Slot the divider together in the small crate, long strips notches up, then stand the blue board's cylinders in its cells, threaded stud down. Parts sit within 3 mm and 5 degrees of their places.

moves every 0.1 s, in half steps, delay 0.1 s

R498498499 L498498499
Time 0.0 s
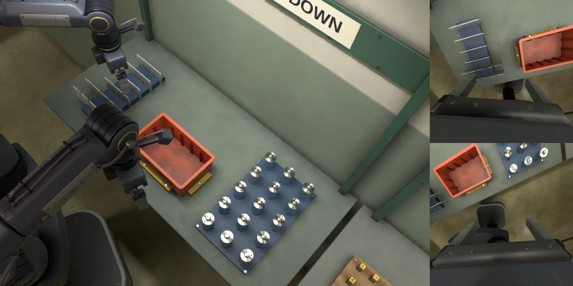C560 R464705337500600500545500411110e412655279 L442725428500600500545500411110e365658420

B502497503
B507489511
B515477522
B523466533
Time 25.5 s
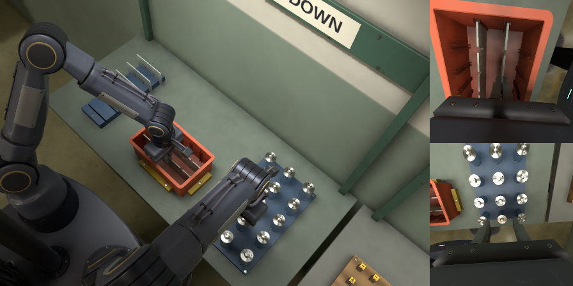C560 R526744332500600500572500431050e481655276 L475777388500600500430500428002e416668401

hold
L497500500
hold
L499500499500500500524
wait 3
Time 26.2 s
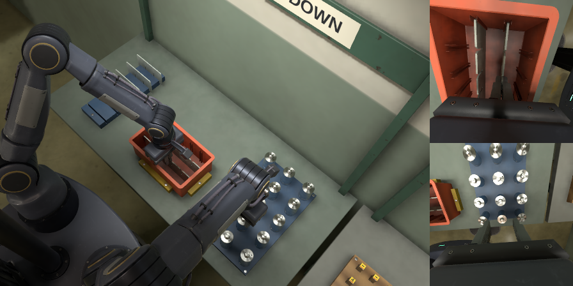C560 R526744332500600500572500431050e481655276 L475778388500600500431500428002e417668401

hold
hold
hold
hold
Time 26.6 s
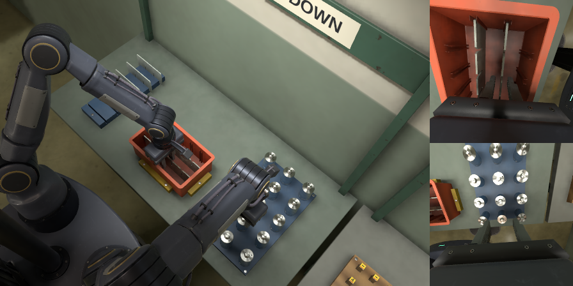C560 R526744332500600500572500431050e481655276 L475778388500600500431500428026e417668401

hold
L499486501
L499470501
L496444504
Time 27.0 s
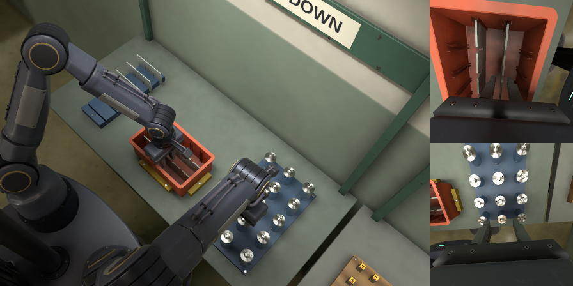C560 R526744332500600500572500431050e481655276 L475776388500600500430500428026e415667401

L490426510
L474422530
L456436555
L443466574
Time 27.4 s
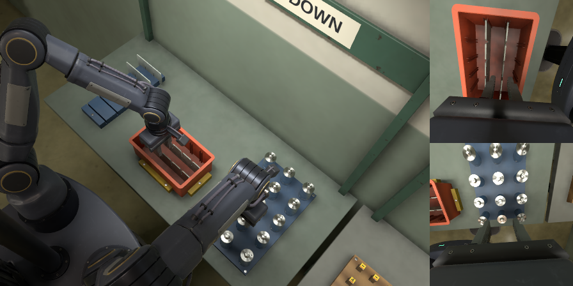C560 R526744332500600500572500431050e481655276 L470761394500600500431500428026e403662401

L437490585
L434502587
L433504589
L433504589
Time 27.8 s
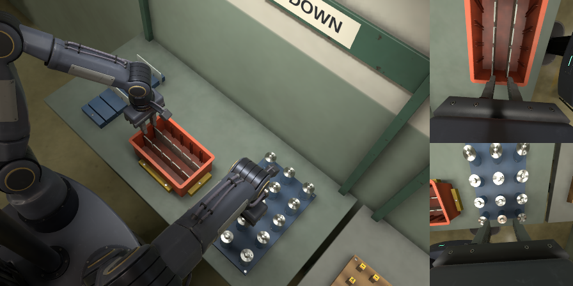C560 R526744333500600500572500431050e481655276 L457761412500600500430500428026e391661403

L436504586
L434504587
L433504589
L433504589
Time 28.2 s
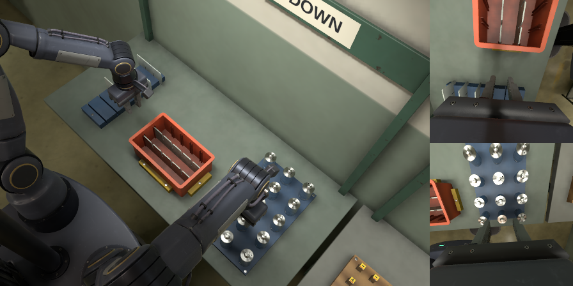C560 R526744333500600500572500431050e481655276 L444762430500600500430500428026e382661405

L436504586
L440504579
L447502572
L460502551
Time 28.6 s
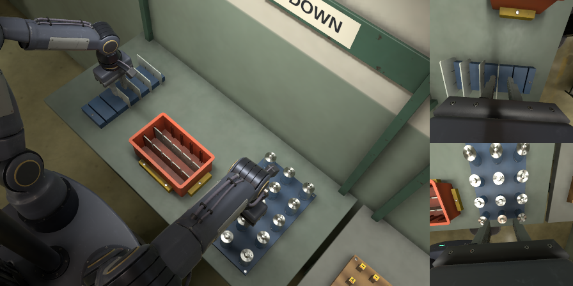C560 R526744333500600500572500431050e481655276 L433762446500600500430500428026e379663407

L474502533
L487500515
hold
hold
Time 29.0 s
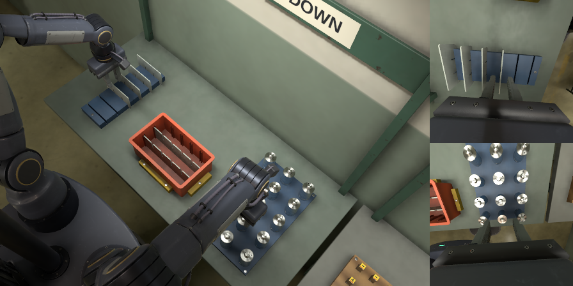C560 R526744333500600500572500431050e481655276 L429763452500600500430500428026e377664408

hold
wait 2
L502498496
hold
hold
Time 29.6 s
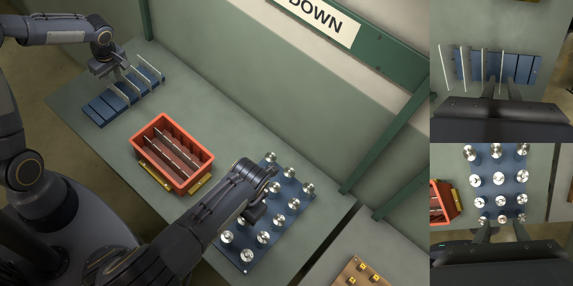C560 R526744333500600500572500431050e481655276 L429763452500600500431500428026e377664408

hold
L499514499
L499530499
L500550500
L500558500
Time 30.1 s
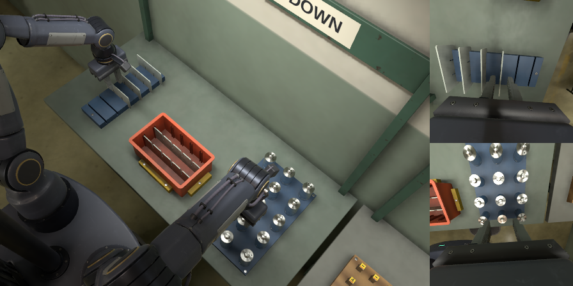C560 R526744333500600500572500431050e481655276 L429767452500600500430500428026e379666411

L499556499
L497540497
L499520499
hold
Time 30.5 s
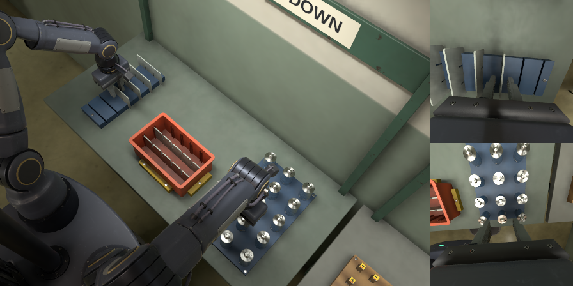C560 R526744333500600500572500431050e481655276 L429777452500600500431500428026e381669415

hold
L499498499500500500474
hold
hold
hold
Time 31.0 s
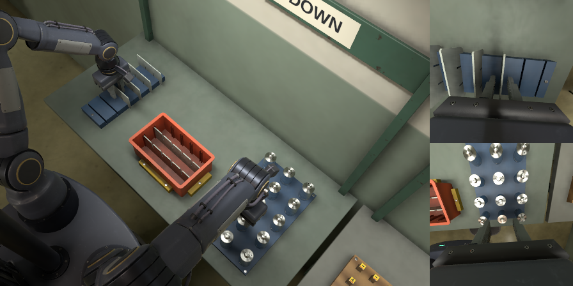C560 R526744333500600500572500431050e481655276 L429778452500600500431500428023e382669415

hold
hold
hold
hold
L499486499
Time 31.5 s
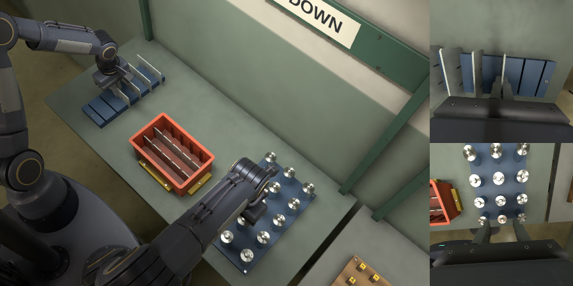C560 R526744333500600500572500431050e481655276 L429778452500600500431500428002e382669415

L500468497500498500500
L503442494500492500500
L507422490500484500500
L512404483500474500500
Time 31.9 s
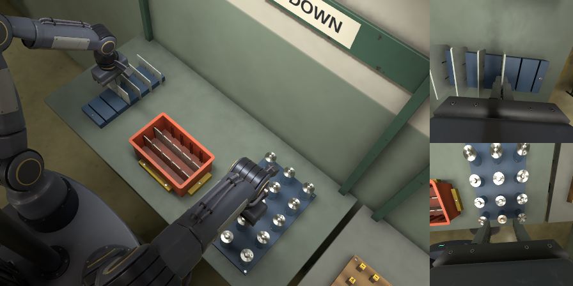C560 R526744333500600500572500431050e481655276 L430770451500600500433500425002e380666412

L518400475500468500500
L528420465500464500500
L538440456500462500500
L547468445500462500500
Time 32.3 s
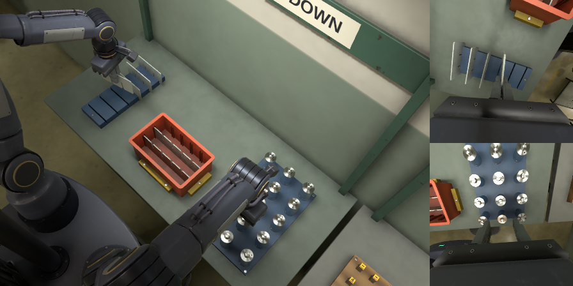C560 R526744333500600500572500431050e481655276 L435751445500600500455500411002e377660402

L554486435500462500500
L557496429499460499500
L557498429499460499500
L557498429499460499500
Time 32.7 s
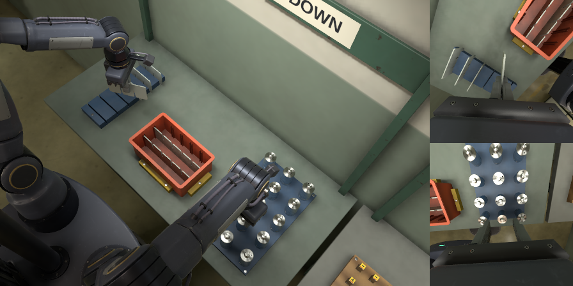C560 R526744333500600500572500431050e481655276 L445749433500600500478500402002e380659400

L558500431500462500500e532502502
L558498431500462500500
L558498431500462500500
L560496429499460499500
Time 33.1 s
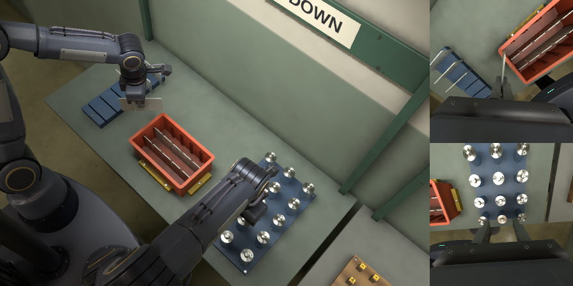C560 R526744333500600500572500431050e481655276 L457749419500600500505500400002e387659400

L558498431499462499500
L556498431500462500500
L556498431500462500500
L557498432499462499500
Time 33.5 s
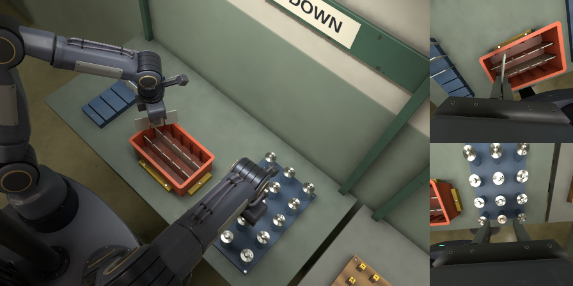C560 R526744332500600500572500431050e481655276 L471748403499600500535501406002e399659397

L558498431499460499500
L557498432500462500500
L556500431500462500500
L551510438500464500500
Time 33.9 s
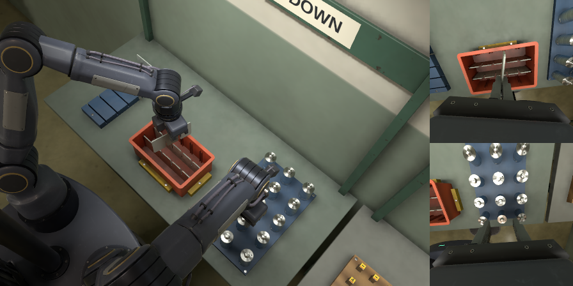C560 R526744332500600500572500431050e481655276 L483748388499600500559500419002e411661391

L542524449500470497500
L529530464500478497500
L513526482499488499500
L503516494
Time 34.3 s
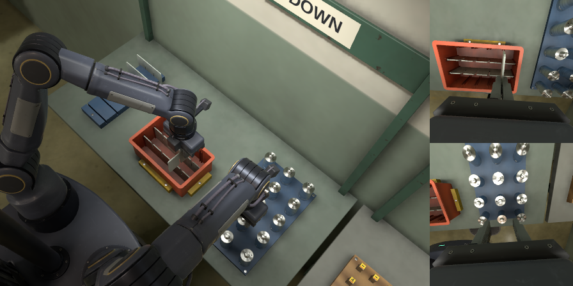C560 R526744332500600500572500431050e481655276 L490753381500600500571500430002e418662388

hold
hold
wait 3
L496498501
hold
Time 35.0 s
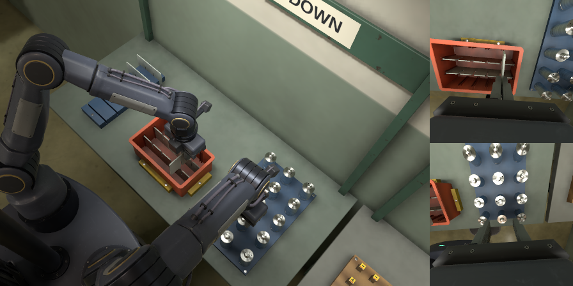C560 R526744332500600500572500431050e481655276 L490755381500600499572500430002e419663388

L496498501
hold
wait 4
L497508500
L497520500503500500500
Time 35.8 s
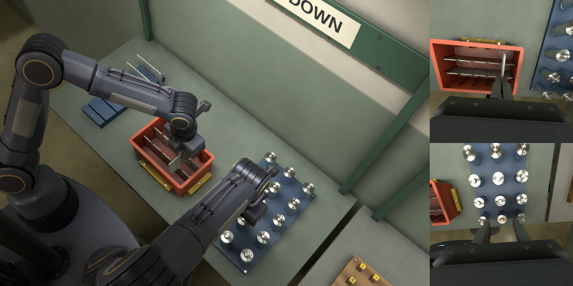C560 R526744332500600500572500431050e481655276 L490755381500600499572500430002e419663388

L497530500
L499534499
L497538500
L496542501
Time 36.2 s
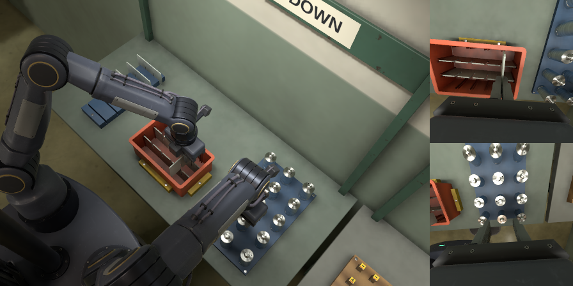C560 R526744332500600500572500431050e481655276 L490761381500600501572501430002e422665388

L497546500
L497552500
L497554500
L497548500
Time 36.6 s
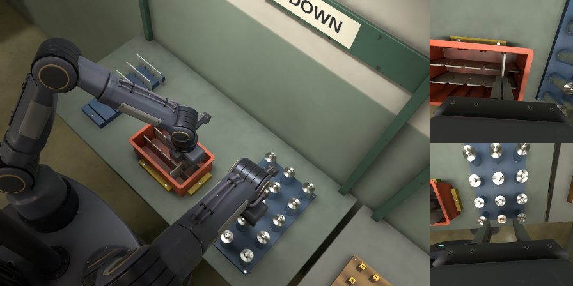C560 R526744332500600500572500431050e481655276 L490772381500600501572501430002e427668388

L499534501
L499520501
L497510500
hold
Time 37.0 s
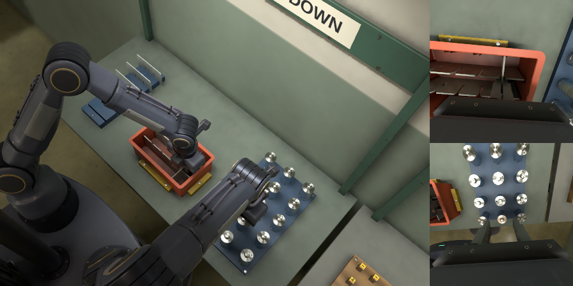C560 R526744332500600500572500431050e481655276 L490778381500600501572501430002e430670389

hold
L497500500500500500524
hold
hold
hold
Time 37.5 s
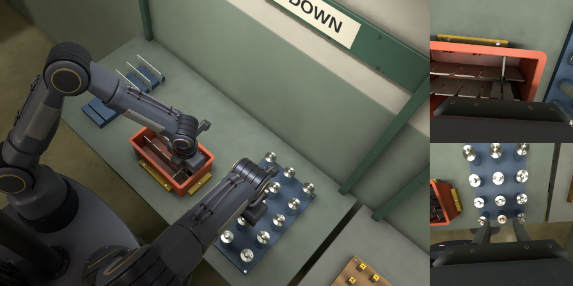C560 R526744332500600500572500431050e481655276 L490778381500600501572501430015e430670389

hold
hold
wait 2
L499486499
L497470500
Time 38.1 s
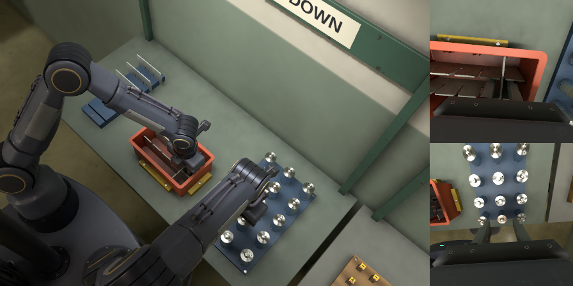C560 R526744332500600500572500431050e481655276 L490778381500600500572501430026e429670389

L496446501499504499500
L493430507500512500500
L488428514500524500500
L482438522500532500500
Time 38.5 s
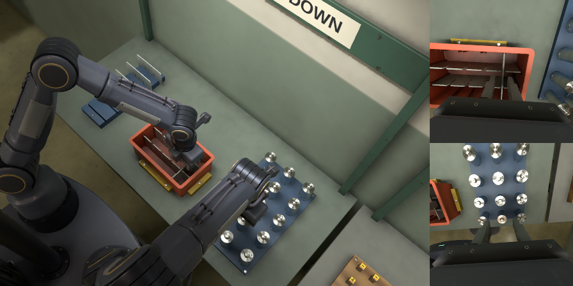C560 R526744332500600500572500431050e481655276 L489767382500600500568500426026e425667389

L469460540500536500500
L459480556500538500500
L452494568500538500500
L450500572500538500500
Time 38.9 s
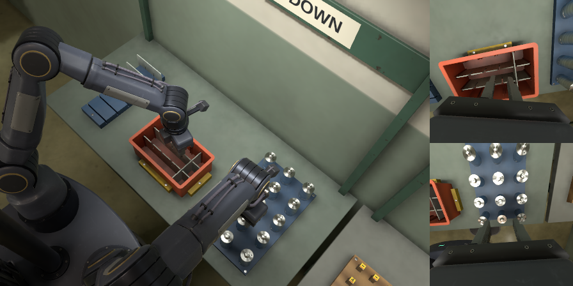C560 R526744332500600500572500431050e481655276 L483760391500600500546500411026e415664394

L447502575500538500500
L449502574500538500500
L449502574500538500500
L449504571501538501500
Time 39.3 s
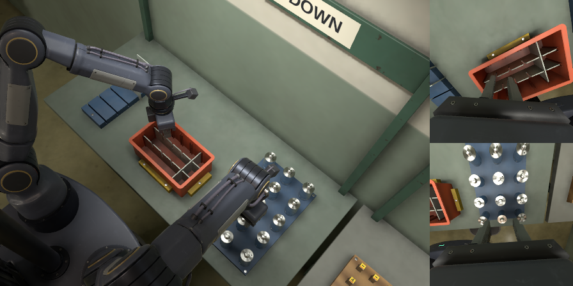C560 R526744332500600500572500431050e481655276 L472760408500600500518500402026e403663402

L447502572501540501500e457506530
L449502574500540500500
L449502574500538500500
L449502574500538500500
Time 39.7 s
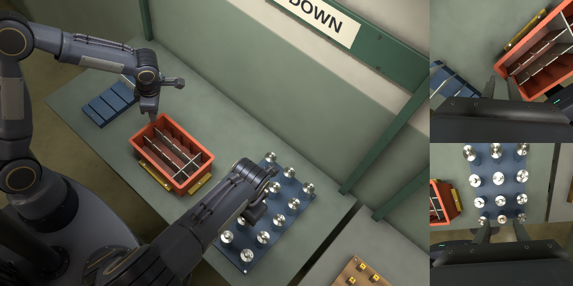C560 R526744333500600500572500431050e481655276 L462761423500600500490500401026e395664408

L449500574500538500500
L449502574500538500500
L449502574503538500500
L449502574503538500500
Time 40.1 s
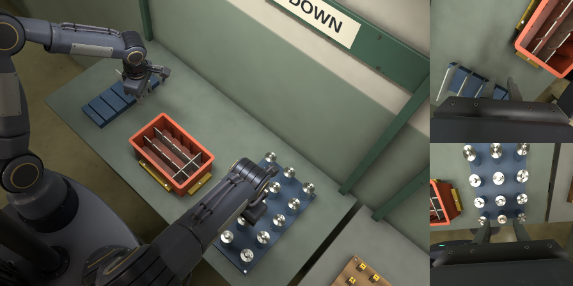C560 R526744333500600500572500431050e481655276 L453762437500600499467499406026e389666410

L449502574500540500500
L449502571500540500500
L452502568500536500500
L457502560501532501500
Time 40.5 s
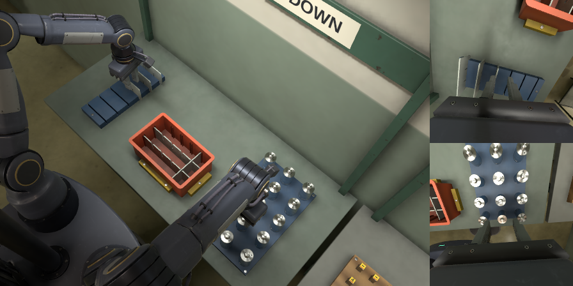C560 R526744333500600500572500431050e481655276 L443762452500600500442500418026e384668414

L469500543501524501500
L479500528501516499500
L491498511
L497498503500502500500
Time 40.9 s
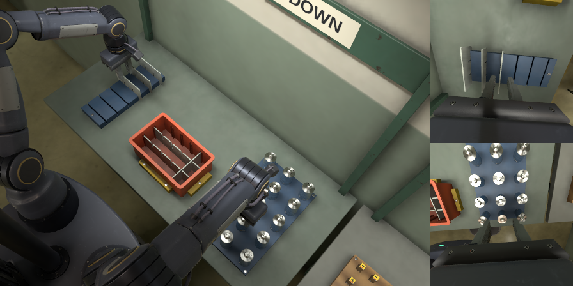C560 R526744333500600500572500431050e481655276 L437763460500600500431500428026e381670417

L499498499
hold
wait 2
L500498497
hold
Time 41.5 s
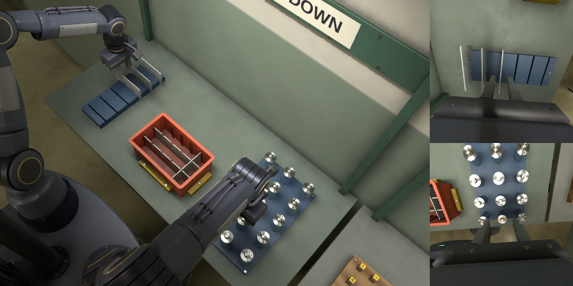C560 R526744333500600500572500431050e481655276 L437763461500600500431500428026e381670417

hold
hold
L500514497
L501530499
L500550500
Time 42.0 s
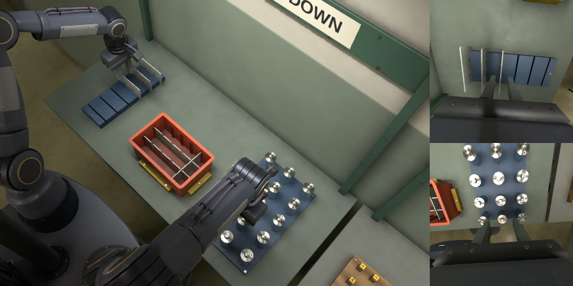C560 R526744333500600500572500431050e481655276 L437766460500600500431500428026e382671418

L500560500
L499558499
L499540499
L499520499
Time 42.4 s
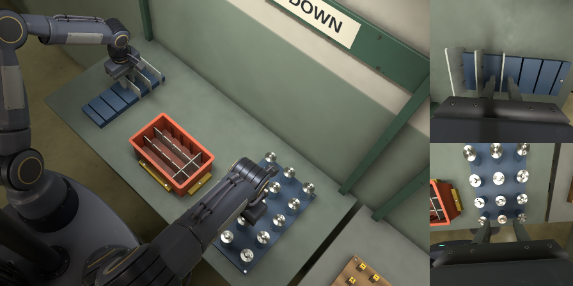C560 R526744333500600500572500431050e481655276 L437777461500600500431500428026e384675422

L499506499
hold
L500498500501500499474
hold
hold
